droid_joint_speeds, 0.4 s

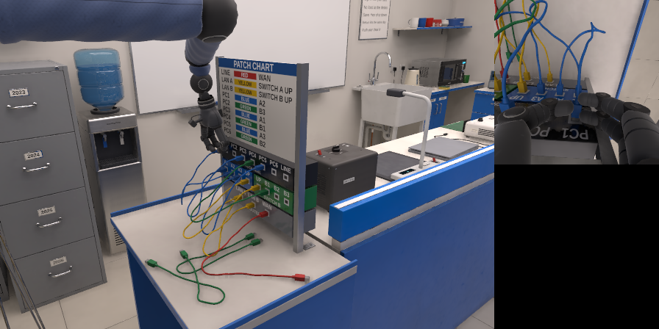R joints 90 10 -105 81 -73 -9 73, 865 71 1042, 20 -2 -98, 4 100 -1, 7, tips 0 -16 158, 15 11 160, -15 15 161. Torso joints 905. Base. Camera 182 -1051 1464, 55 76 -34, 80 -59 -2

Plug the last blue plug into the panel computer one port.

[0.00, -0.01, 0.00, -0.04, 0.00, 0.01, -0.03, 1.00, 0.000, 0.003, -0.001, 0.000, 0.000, 0.000, 0.000, -0.003, -0.001, 0.000, 0.000, 0.000, 0.000]
